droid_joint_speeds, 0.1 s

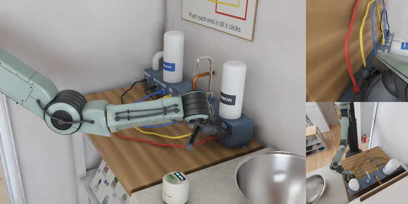R joints 7 46 55 50 -80 -142, 849 77 898, 75 21 -62, -40 90 -17, 1, tips 19 41 129, 25 69 131, 8 54 75, -14 52 67. Torso joints 594. Base. Camera 568 -889 1465, 6 91 -41, 100 -7 0

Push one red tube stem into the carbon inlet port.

[0.00, -0.01, 0.02, 0.00, -0.01, 0.01, 1.00, 0.001, 0.015, -0.006, 0.005, -0.020, -0.011, 0.000, 0.000, 0.000, 0.000, 0.000, 0.000, 0.000, 0.000, 0.000, 0.00]
